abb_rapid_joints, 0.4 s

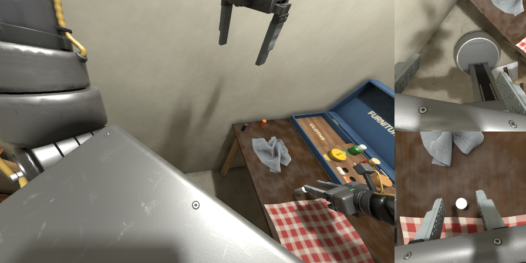R joints 99 59 -115 136 -46 -19 -74, 434 -238 100, 31 39 -87, 78 -62 0, 46. L joints 153 15 -120 100 -71 58 148, 440 149 452, 0 0 -100, -34 -94 0, 110. Torso joints 705. Head 35 55. Camera 109 41 590, 47 33 -82, 57 -82 0
T_ROB_R: MoveAbsJ [99.0,58.8,-114.7,135.6,-45.6,-19.0,-73.9], vmax, fine, tool0;
T_ROB_R: g_MoveTo 45.6;
T_ROB_L: MoveAbsJ [153.5,15.1,-120.5,100.1,-70.8,57.7,148.1], vmax, fine, tool0;
T_ROB_L: g_MoveTo 110.0;
Set_torso [705.3];
Set_head [34.9,55.0];

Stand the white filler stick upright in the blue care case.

T_ROB_R: MoveAbsJ [98.8,58.9,-114.6,135.9,-45.4,-18.8,-74.8], vmax, fine, tool0;
